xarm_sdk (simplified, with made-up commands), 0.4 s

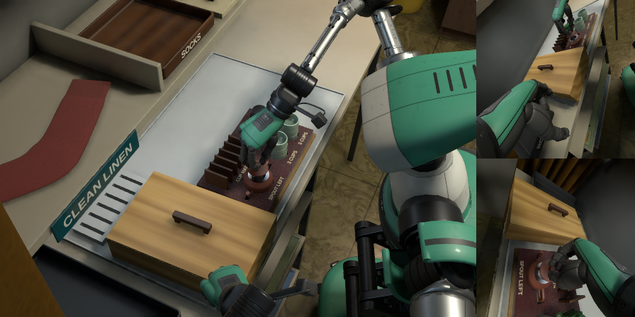R 450 -92 910, 2 -1 -100, 79 62 1, 6, tips 15 36 124, 24 57 125, 6 56 125, -10 43 56, -22 42 51. L 467 293 958, -1 0 -100, -43 90 0, 48, tips 15 -4 124, 15 -89 125, 6 -44 74, -10 -40 66, -22 -39 60. Base. Camera 424 725 1866, 6 -65 -76, -100 -9 0
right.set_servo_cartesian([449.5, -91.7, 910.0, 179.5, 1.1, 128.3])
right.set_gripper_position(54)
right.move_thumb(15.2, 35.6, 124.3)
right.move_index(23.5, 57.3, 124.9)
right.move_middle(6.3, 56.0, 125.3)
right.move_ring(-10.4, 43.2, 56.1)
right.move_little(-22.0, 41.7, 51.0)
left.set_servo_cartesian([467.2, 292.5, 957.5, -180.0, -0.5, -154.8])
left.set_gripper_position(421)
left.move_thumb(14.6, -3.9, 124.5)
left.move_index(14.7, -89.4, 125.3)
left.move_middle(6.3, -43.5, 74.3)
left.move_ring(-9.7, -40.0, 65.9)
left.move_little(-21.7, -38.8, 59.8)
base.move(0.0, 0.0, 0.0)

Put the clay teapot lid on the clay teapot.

right.set_servo_cartesian([447.6, -91.9, 899.3, 179.7, 1.5, 128.8])
right.set_gripper_position(0)
right.move_thumb(15.4, 42.9, 122.2)
right.move_index(22.6, 53.2, 123.4)
right.move_middle(6.1, 52.7, 124.0)
right.move_ring(-10.2, 42.8, 55.6)
right.move_little(-21.2, 41.8, 50.9)
left.set_gripper_position(420)
left.move_thumb(14.7, -4.1, 124.5)
left.move_index(14.7, -89.6, 125.3)
left.move_middle(6.3, -43.6, 74.5)
left.move_ring(-9.7, -40.0, 66.0)
left.move_little(-21.5, -39.3, 59.7)
